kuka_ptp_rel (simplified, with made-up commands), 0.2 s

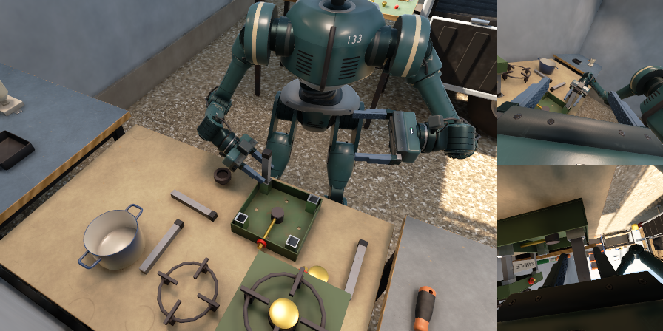R joints 1 27 -2 120 -99 79 129, 386 -123 91, 22 85 -48, -97 25 0, 48. L joints 27 39 -10 118 -64 64 -30, 405 99 306, 9 -99 -7, -97 -10 22, 110. Torso joints 353. Base. Camera 990 -11 803, -65 -17 -74, -24 97 -2

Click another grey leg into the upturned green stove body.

R: PTP_REL {A1 -0.58, A2 1.06, A3 2.19, A4 0.78, A5 1.87, A6 1.13, A7 0.08}
L: PTP_REL {A1 0.13, A2 0.02, A3 -0.01, A4 0.03, A5 0.00, A6 -0.01, A7 0.15}
SET_torso({t1 -0.8})
